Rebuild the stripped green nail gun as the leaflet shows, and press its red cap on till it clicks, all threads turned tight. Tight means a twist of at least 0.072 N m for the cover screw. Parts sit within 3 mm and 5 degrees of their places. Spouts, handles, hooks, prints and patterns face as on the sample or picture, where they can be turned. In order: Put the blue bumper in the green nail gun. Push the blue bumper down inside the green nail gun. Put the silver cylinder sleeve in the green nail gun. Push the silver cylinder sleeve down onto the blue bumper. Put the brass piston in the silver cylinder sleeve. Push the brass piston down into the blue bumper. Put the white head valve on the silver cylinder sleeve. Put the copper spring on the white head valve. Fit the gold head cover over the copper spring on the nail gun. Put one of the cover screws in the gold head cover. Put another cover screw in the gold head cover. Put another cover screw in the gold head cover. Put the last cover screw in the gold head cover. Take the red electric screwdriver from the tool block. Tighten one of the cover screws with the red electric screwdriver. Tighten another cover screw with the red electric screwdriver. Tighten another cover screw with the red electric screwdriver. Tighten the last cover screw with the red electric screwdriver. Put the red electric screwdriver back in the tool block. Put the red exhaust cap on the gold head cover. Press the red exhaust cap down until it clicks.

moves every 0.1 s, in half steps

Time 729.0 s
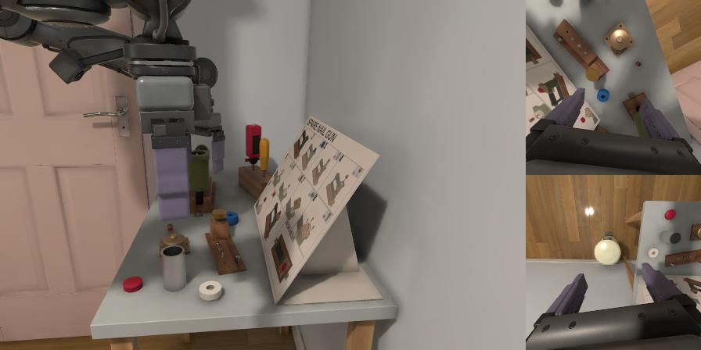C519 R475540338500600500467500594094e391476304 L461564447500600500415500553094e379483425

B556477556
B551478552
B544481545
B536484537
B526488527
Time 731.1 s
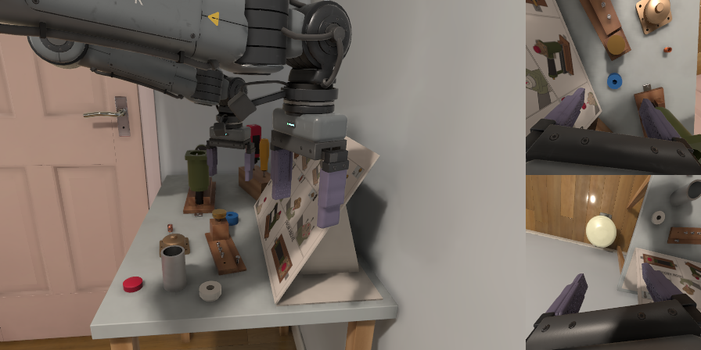C519 R514550356500600500447500585094e439486305 L477574459500600500406500534094e402494420

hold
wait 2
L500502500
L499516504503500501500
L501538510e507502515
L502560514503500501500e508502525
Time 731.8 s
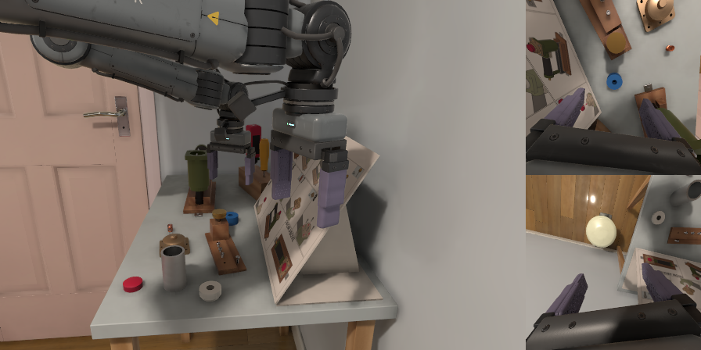C519 R514550355500600500447500585094e439486305 L477577460499600501406499534094e403494422

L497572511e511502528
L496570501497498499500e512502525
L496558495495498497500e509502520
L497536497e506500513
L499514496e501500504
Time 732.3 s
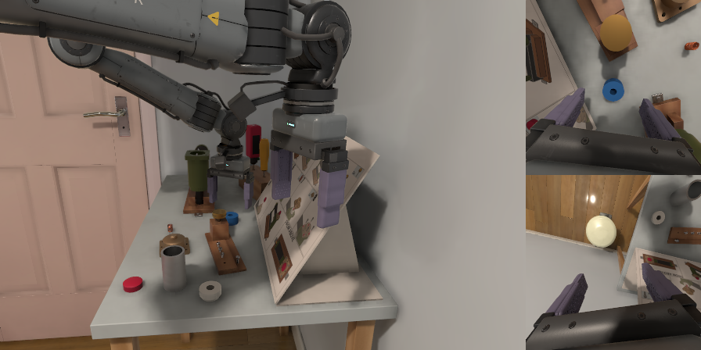C519 R514550356500600500447500585094e439486305 L476595461499600500406499533094e406494428

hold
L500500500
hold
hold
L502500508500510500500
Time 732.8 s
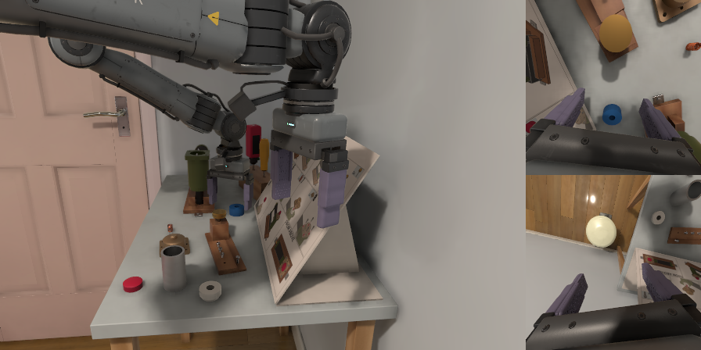C519 R514550356500600500447500585094e439486305 L477595461500600500406500533094e406494428

L504500520500522500468
L505500530500528500500
L505502534499530498500
L507504535499532498500
L505508536500532500500
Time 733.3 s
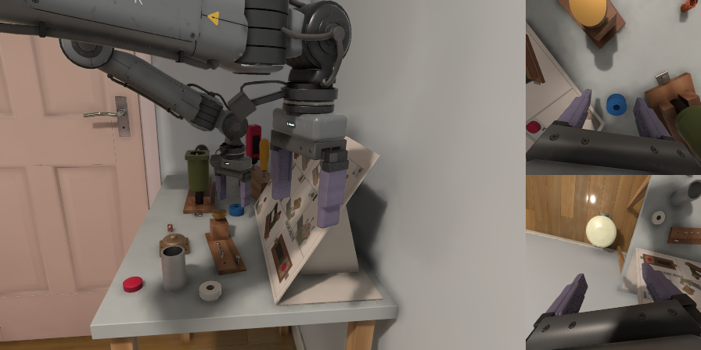C519 R514550355500600500447500585094e439486305 L478595469500600500417500556065e407494435

L507512535500530500500
L506518532498530501500
L505526522500528500500
L502530512500524500500
L499528504500514500500
